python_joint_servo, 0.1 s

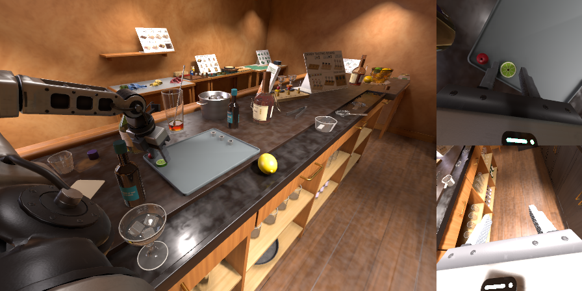R joints 112 64 -91 120 63 -64 -124, 530 -232 247, 84 12 -53, 14 -99 0, 76. L joints 44 114 -62 104 -82 52 15, 316 585 37, 31 12 -94, 36 -93 0, 42. Torso joints 484. Base. Head 48 30. Camera 101 67 382, 58 64 -50, 74 -67 0
right.servo_j([1.963, 1.121, -1.592, 2.086, 1.092, -1.119, -2.173])
right.gripper.move(0.076)
left.servo_j([0.773, 1.996, -1.089, 1.811, -1.424, 0.916, 0.262])
left.gripper.move(0.042)
torso.move(0.484)
base.move(0.000, 0.000, 0.000)
head.move(0.837, 0.523)

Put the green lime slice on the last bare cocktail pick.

left.servo_j([0.762, 1.984, -1.122, 1.810, -1.441, 0.872, 0.271])
head.move(0.834, 0.523)
